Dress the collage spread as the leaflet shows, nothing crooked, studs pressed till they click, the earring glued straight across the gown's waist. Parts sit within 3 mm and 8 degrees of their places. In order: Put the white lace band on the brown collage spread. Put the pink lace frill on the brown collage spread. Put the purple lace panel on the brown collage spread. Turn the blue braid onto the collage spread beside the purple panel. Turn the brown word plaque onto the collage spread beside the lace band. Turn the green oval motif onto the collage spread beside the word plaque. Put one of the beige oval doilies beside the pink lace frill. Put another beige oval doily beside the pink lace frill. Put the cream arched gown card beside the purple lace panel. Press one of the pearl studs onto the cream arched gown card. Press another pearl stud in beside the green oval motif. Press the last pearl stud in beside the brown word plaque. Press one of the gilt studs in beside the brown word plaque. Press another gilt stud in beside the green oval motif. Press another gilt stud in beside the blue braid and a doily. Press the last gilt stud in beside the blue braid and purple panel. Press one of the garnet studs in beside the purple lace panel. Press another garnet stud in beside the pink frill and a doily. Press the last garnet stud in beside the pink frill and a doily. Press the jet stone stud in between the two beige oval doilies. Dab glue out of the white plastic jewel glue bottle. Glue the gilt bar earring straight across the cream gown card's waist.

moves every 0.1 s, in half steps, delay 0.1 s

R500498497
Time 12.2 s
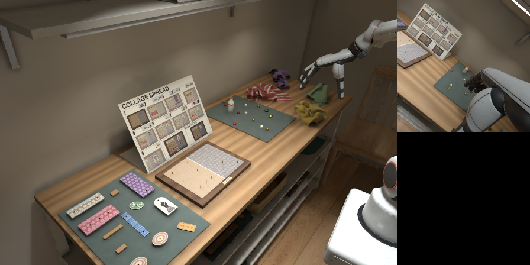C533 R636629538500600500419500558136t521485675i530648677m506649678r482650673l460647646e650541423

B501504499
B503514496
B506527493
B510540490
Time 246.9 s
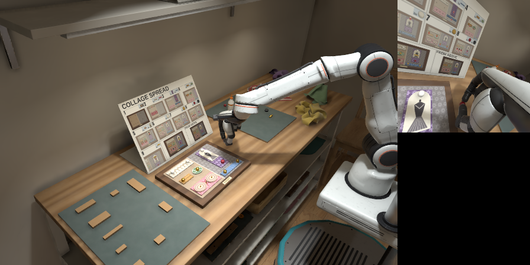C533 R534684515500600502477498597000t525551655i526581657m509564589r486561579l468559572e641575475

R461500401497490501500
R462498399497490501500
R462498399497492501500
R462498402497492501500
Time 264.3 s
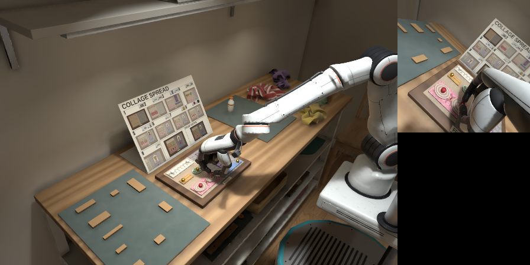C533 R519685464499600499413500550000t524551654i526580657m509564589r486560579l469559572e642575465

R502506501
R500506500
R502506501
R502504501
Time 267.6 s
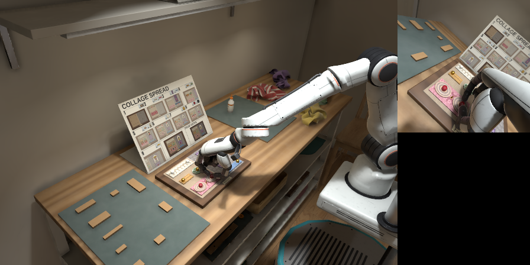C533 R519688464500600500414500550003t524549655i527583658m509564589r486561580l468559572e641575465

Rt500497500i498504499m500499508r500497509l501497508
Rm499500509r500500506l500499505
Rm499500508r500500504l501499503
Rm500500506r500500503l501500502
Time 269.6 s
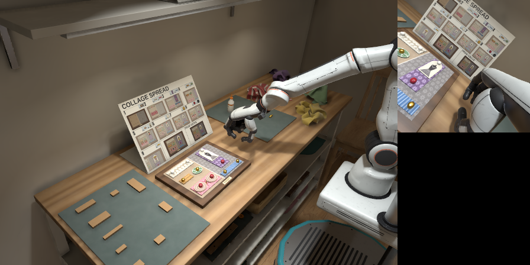C533 R551683520499600500417500556010t524544655i525589657m509562605r486557594l470555585e666568475

R554498595503504499500
R556498596503504499500
R557500594501504498500
R556500596501504498500
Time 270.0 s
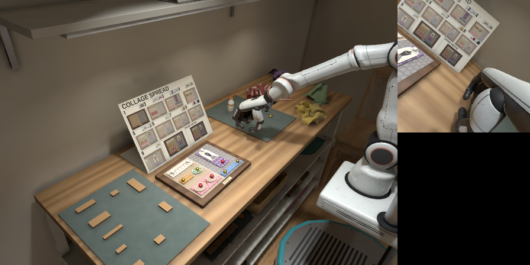C533 R562683540499600499419500559010t524544655i525589657m509562605r486557594l470555585e668568478

R554498595503504499500
R557500594503504499500
R557500594503504499500
R555500593501504498500
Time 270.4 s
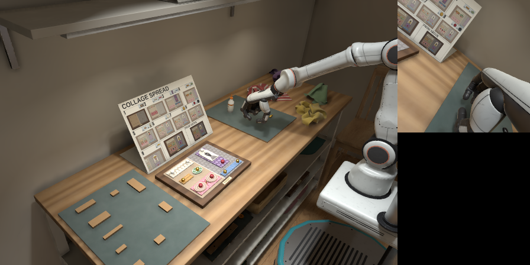C533 R574683561499600499421500561010t524544655i525589657m509562605r486557594l470555585e667569483

R555500593501506498500
R555500593
R554500592503504499500
R554500592503504499500
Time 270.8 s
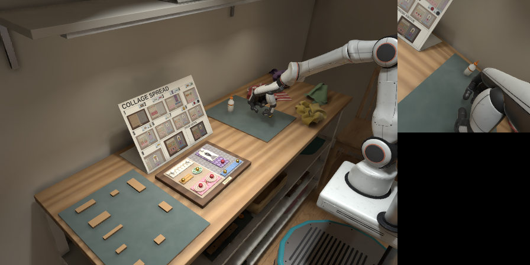C533 R587684585500600499423500564010t524544655i525589657m509562605r486557594l470555585e665571491

R552500588503504499500
R551500585503504499500
R543502572503504499500
R531506550
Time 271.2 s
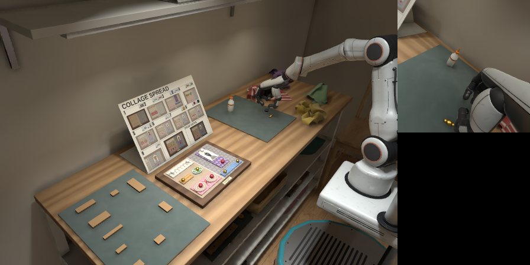C533 R597684602500600500424500565010t524544655i525589657m509562605r486557594l470555585e664574502

R519508530
R508504510500502500500
hold
hold
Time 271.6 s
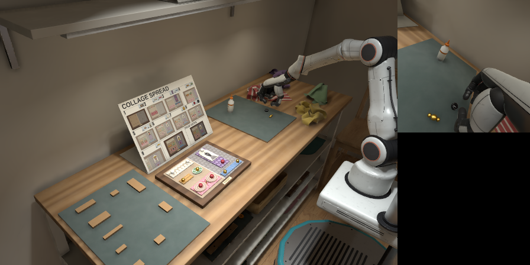C533 R603685612499600499425500567010t524544655i525589657m509562605r486557594l470555585e664576508

R499498497503500499500
hold
R501498498
R499506497
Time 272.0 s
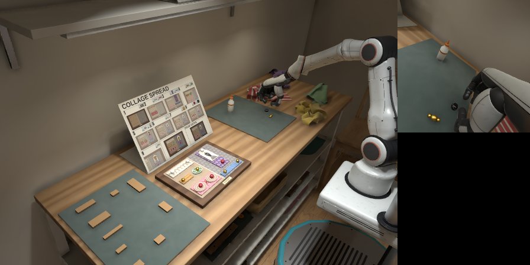C533 R603685612500600500426500567010t524544655i525589657m509562605r486557594l470555585e664576507

R496522495
R493532493
R494532494
R498526496
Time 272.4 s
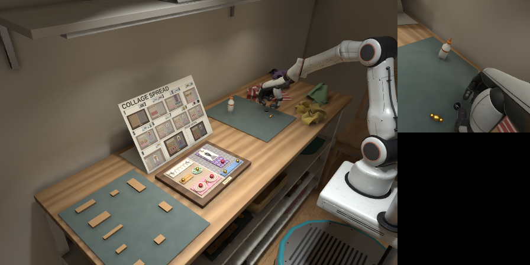C533 R602690612500600500426500567010t524544655i525589657m509562605r486557594l470555585e663577509

R499518497
R499510497
hold
hold
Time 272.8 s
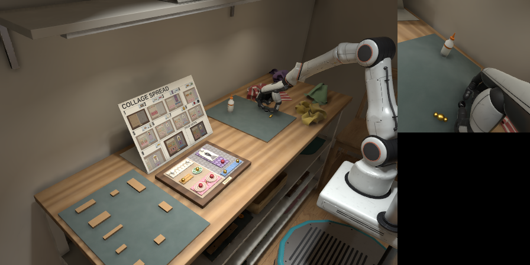C533 R601694611500600500426500567010t524544655i525589657m509562605r486557594l470555585e662578510

hold
hold
hold
R501498496
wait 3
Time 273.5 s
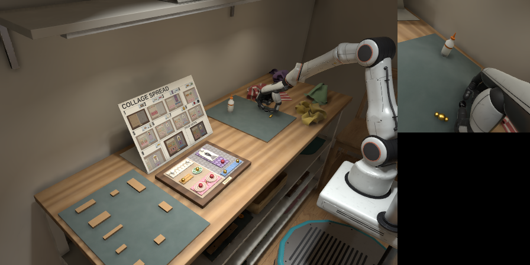C533 R601694611500600500426500567010t524544655i525589657m509562605r486557594l470555585e663578510

Rt500505499i500494499
hold
hold
Rt500503500i500495500
hold
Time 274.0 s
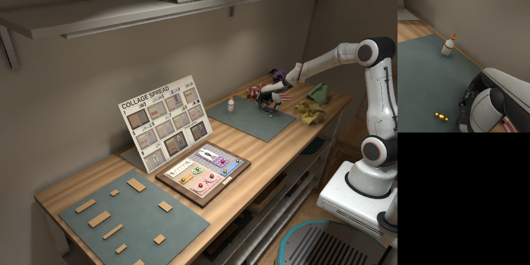C533 R601694611500600500426500567004t524548654i525585656m509562605r486557594l470555585e663578510

Rt500498500i500499500
Rt501501498i501497497m500500499r500500499l500501499
Rm500500496r500500496l501501497
Rt501504499i501496499m500500495l501500496
Rt500505499i500496499m500500495r500500496l500500496
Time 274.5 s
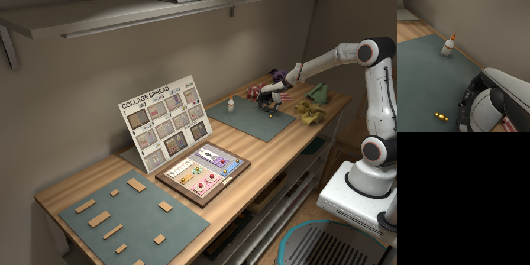C533 R601694611500600500426500567003t524548654i526583656m509562604r486557593l470556584e663578510

Ri500495499m500500496r500500496l500500496
Ri500496498m500500496r500500496
Rm500500496r500501496l501501497
R499488497m500500496r500501496l501501497
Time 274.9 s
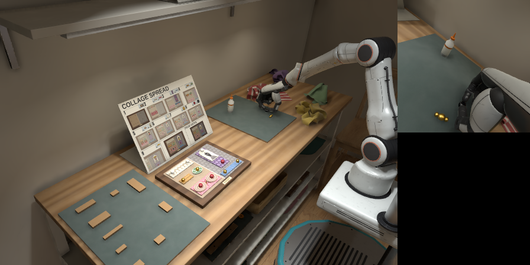C533 R601694611500600500426500567003t525548655i525583657m509562597r486557587l470556578e663578510

R499466494m500500496r500501496l501501497
R489450478
R471452449m500501497r499501497l500501498
R459466424r499502498
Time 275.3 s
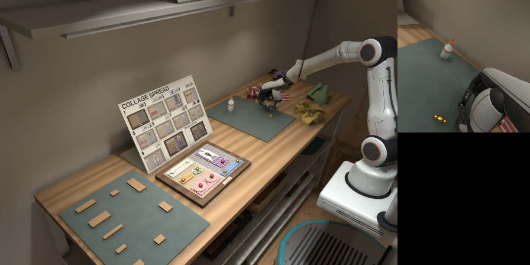C533 R600688609499600500426499567003t525548655i525583657m509562593r486558583l470557575e663576506

R453484413t500506498i501495498m500501498l500501498
R447494406t500507497i501494497r500502498l500501499
R447498406i501493497m500501499l500501499
R447498406t500508496i502492496
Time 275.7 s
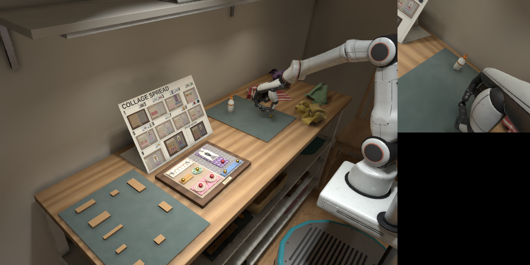C533 R590684591500600501426499567003t525549655i525583657m509563590r486560581l469559573e664571494

R449498408t500509496i502491496
R448498405m500500499r499501499
R447498406
R447498406i501491495
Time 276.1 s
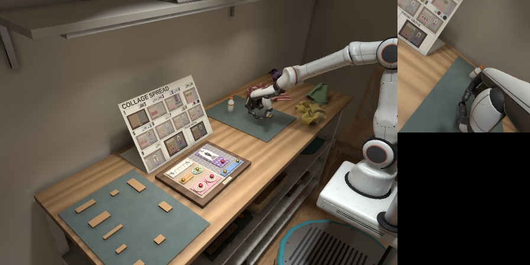C533 R579684571500600501426499567004t525549655i526583657m509564589r486561580l469559572e666569484

R447498406
R447498406
R446498405
R447500406
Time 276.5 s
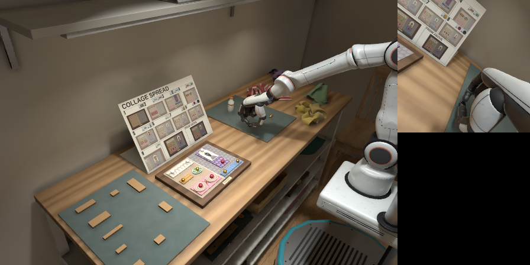C533 R567684550500600501426499567004t525549655i525583657m509564589r485561579l469559572e667568479

R448500405
R448498405
R447498406
R447500406
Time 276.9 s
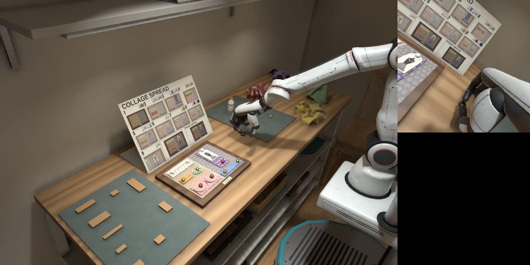C533 R556684530500600501426499567004t525549655i525583657m509564589r485561579l469559572e666568476

R449500408
R449500408
R447498406
R449500408
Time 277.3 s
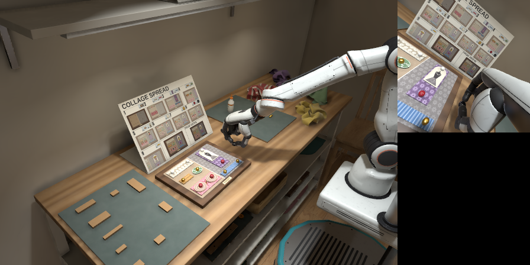C533 R544684509500600501426499567004t525549655i525583657m509564589r485561579l469559572e660569474

R449500408
R450498410
R449498408
R449498408
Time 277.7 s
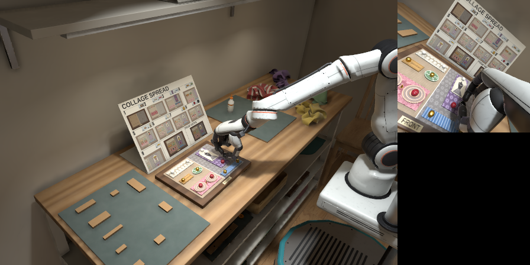C533 R532684489500600501426499567004t525549655i525583657m509564589r485561579l469559572e651571470

R449498408
R451498411
R453498415
R461500430
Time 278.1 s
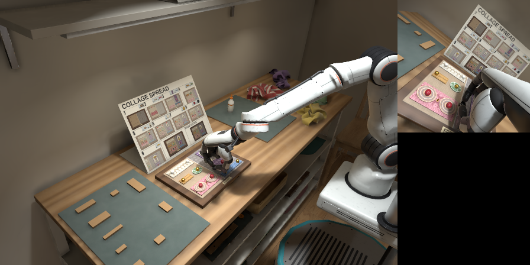C533 R521684469500600501426500567004t525549655i525583657m509564589r485561579l469559572e641575465

R471506449
R484508470
hold
hold
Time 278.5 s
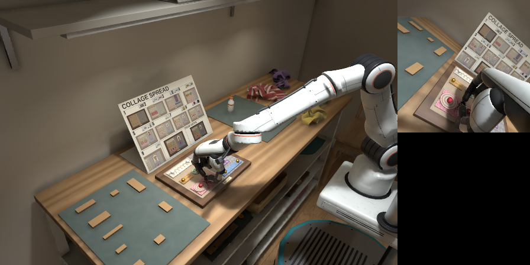C533 R514685457500600501426500567004t525549655i525583657m509564589r485561579l469559572e634579460

Rt499506497i502493496
Rt498503498i501495497
Rm500500501
Rt499504498r500500501
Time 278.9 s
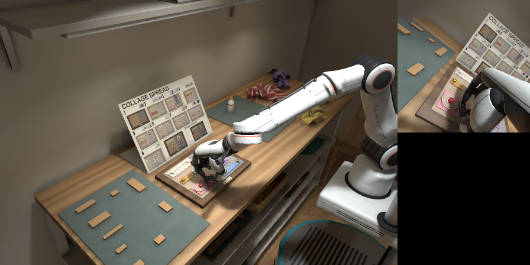C533 R514685456500600500426500567004t524548655i526583657m509564589r485561579l469559572e634579460

R503498502i501496498
hold
hold
hold
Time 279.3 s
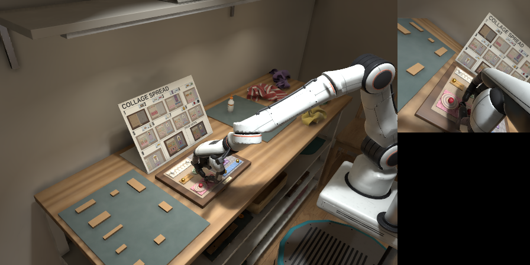C533 R514685457500600500426500567004t523548655i526582657m509564590r486561580l469559573e634579460

R502502501
R502506501
R502508501
R503506499
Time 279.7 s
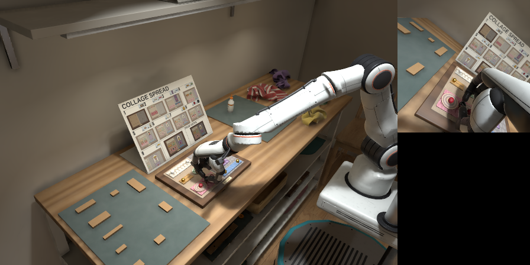C533 R514686457500600500426500567004t523548655i526582657m509564590r486561580l469559573e634580460

R503504499
R503504499
hold
Rt501505498i500495498
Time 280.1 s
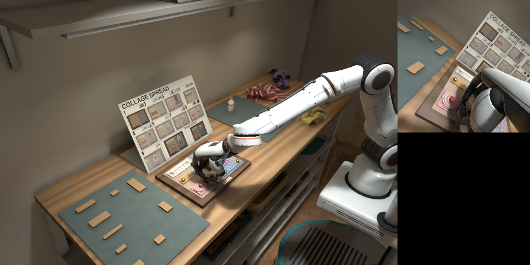C533 R514687457500600500426500567004t523548654i526583657m509564590r486561580l469559573e633580460

Rt501506498i501494497r500500499
Ri501493497
Rt501509496i502490495
R502500501t502515493i503484491m500499501r500500501l501500501
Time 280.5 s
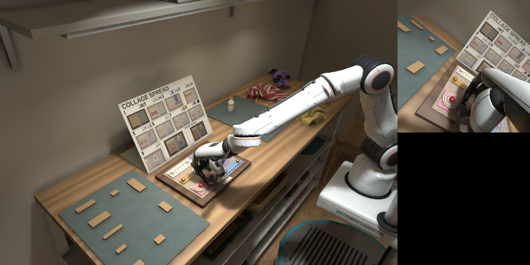C533 R514688457500600500426500567004t524549654i525583657m509564590r486561580l469559573e633580460

R502504501t502520490i504480488m500500501
R503508499t502518491i504481489m500500499r500501499l501500500
R503510499t501514493i503485492m500501498l500501499
R501516498t501514494i501485493
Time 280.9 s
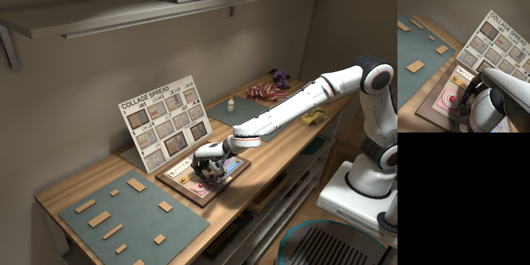C533 R514688457500600500426500567003t525549654i526583657m509564590r486561581l469559573e633580460

R501520498t501516493i502484492
R503520499t502518492i503482491
Rt503520491i504480490l501499500
R503512499t503521491i504479489
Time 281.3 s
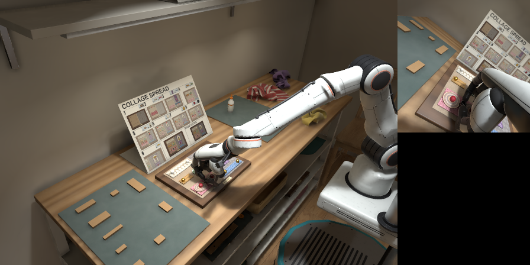C533 R514689457499600500426499567004t524548654i525583656m509564588r486561579l469560572e633580460

R503504499
R501498498
R499494497
hold
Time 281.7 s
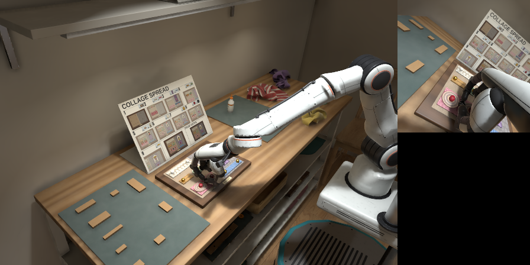C533 R514688457500600500426500567003t525549655i530583657m509564588r486561579l469559572e633580460

hold
Rt501516492i499482489
Rt500505497i499494497
Rt501499500i501500500
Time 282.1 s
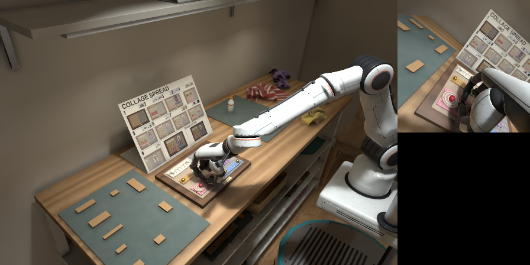C533 R514688457500600500426500567003t525549655i529583658m509564588r486561579l469559572e633580460

Rt502498500i504501500
Rt501497500i502502500
Rt500497500i501503500
Ri499504500m500499505r500498503l501498503
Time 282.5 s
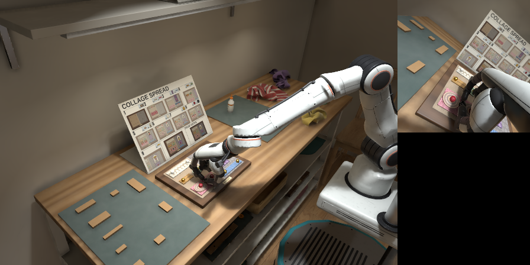C533 R514688457500600500426500567005t525548655i530584658m509564588r486561579l469559572e633580460

Rt499500500i497502499m500497510r500496505l500498505
R502494501m500498512r500497510l501496506
R503480502i497500499m500499510l501498507
R504464505m500500507r500499505l501500505
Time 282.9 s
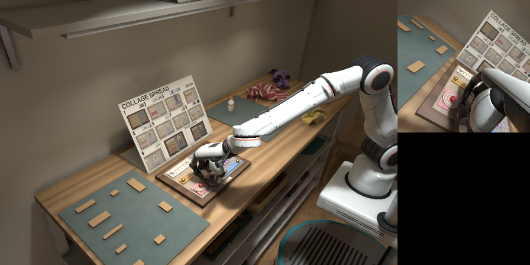C533 R514688457500600500426500567007t525546655i527587657m509562598r486558585l469557577e633580460

R505454513r500500503l501500505
R509452523i499500500m500500502r500500503
R509460526r500500503
R508472524m500500501r500500502l500500501
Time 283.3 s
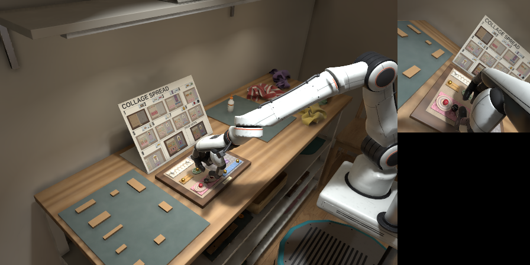C533 R515679459499600500426500567007t524546655i526587657m509561604r486557591l470555583e637578462

R505488513l500500501
R504496505
hold
hold
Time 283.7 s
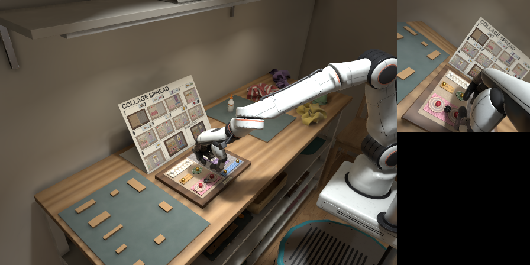C533 R516676463500600500426500567007t524546655i525587657m509561605r486557593l470555585e639576463

Rt500499501i500502502m500500501
Rt500490510i498514514m499502516
Rt499468522i501536522m498514545
Rt498450520i506552517m496551566
Rt500453510i505542506m500575554
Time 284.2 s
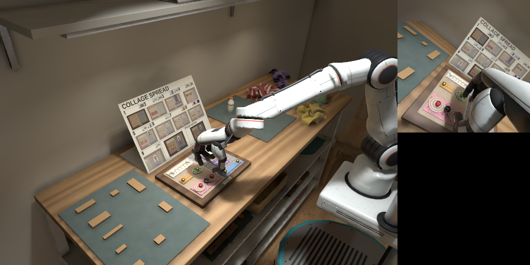C533 R516676463500600500426500567027t524535666i523604672m508562624r486557593l470555585e639576463

Rt498470500i506523499m501566527
Rt499487498i505508498m503540505
Rt498494498m502519499
Rm501509499
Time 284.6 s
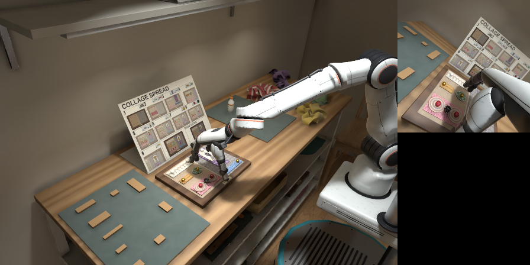C533 R516676463500600500426500567135t522487676i531646678m508640679r486557593l470555585e639576463

R502496504500502500500t499504501i501499500m500497500
R506494523496504495500t500510501i500493500m500488500
R510490546492506490500t500516501i500491499m500487500
R513484574488510485500t500513500m500488500
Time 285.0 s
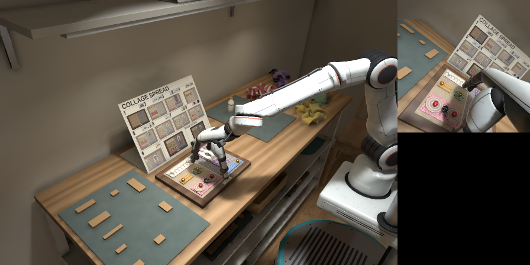C533 R516675466502600498427503568126t522492677i533639680m509640678r486557593l470555585e639576464

R518478592483512482500t500511500i500493499m500488500
R522478604479512481500t500512500i500489500m500488500
R520478606478510483500t500514500i500486500m500488500
R522478607477510484500t500512500i500488500m500488500
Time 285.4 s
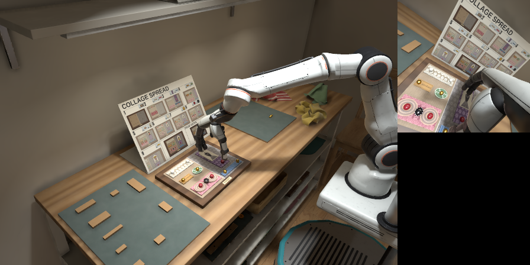C533 R521671485515598484435522573096t522508677i533627678m509625678r486557593l470555585e637577471

R524478611476508489500t500510500i500488500m500488500
R527480610474508492500t500510500i500487500m500488500
R526482607473506496500t500509500i500488500m500490500
R526482607473506501500t500507500i500495500m500495500
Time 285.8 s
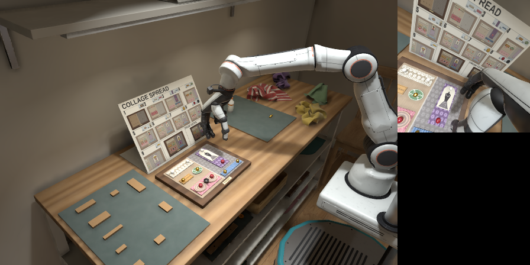C533 R526667507521591464441541570067t522522677i533611678m509610678r486557593l470555585e634579481

R528480608473506504500t500502500i500496500m500497500
R528480608474504506500t500502500
R528480608474504509500m500498500l500500499
R529480607475504515500m500499500l501500500
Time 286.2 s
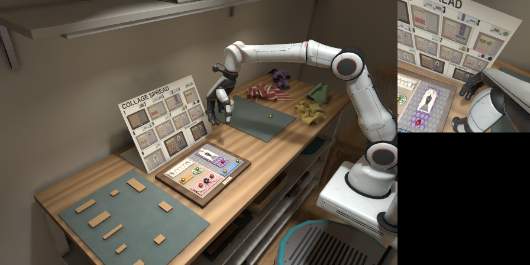C533 R530663527518584448442551563058t522526677i533606678m509606678r486557593l470555585e633583495

R531478603478504519500t500502500i500499500m500499500
R532478606480504523500t500501500m500501500l500500501
R530480605483506525500
R531484603485506529500
